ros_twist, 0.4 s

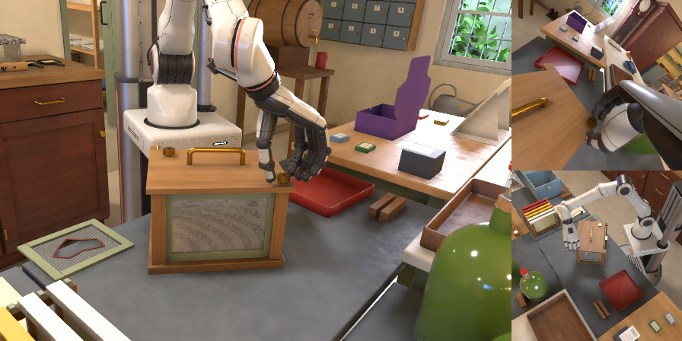R 613 47 953, 2 2 -100, -7 100 1, 39, tips 22 37 176, 30 97 178, 6 97 178, -18 94 172, -39 97 155. Base. Camera 1278 -424 1282, -79 48 -38, 49 87 8

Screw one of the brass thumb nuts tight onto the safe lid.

twist: {linear: {x: 0.003, y: 0.000, z: -0.003}, angular: {x: 0.00, y: -0.02, z: 0.95}}
gripper: {position: 0.023}
thumb: {thumb_x: 0.000, thumb_y: 0.020, thumb_z: 0.000}
index: {index_x: 0.000, index_y: 0.001, index_z: 0.000}
middle: {middle_x: 0.000, middle_y: -0.022, middle_z: 0.000}
ring: {ring_x: 0.000, ring_y: -0.021, ring_z: 0.000}
little: {little_x: 0.001, little_y: -0.016, little_z: 0.000}
cmd_vel: {linear: {x: 0.000, y: 0.000}, angular: {z: 0.000}}
